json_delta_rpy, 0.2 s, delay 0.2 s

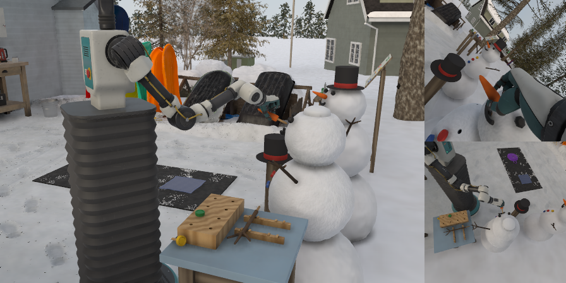R 684 -188 1044, 48 5 -88, 80 39 46, 15, tips 16 26 124, 15 66 125, 7 45 63, -10 43 57, -22 42 51. Base. Camera -453 -1617 1451, 48 83 -28, 87 -50 0

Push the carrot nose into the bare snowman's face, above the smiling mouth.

{"arm": {"position": {"x": 3.1, "y": -3.9, "z": -2.0}, "grip": 0.00}}
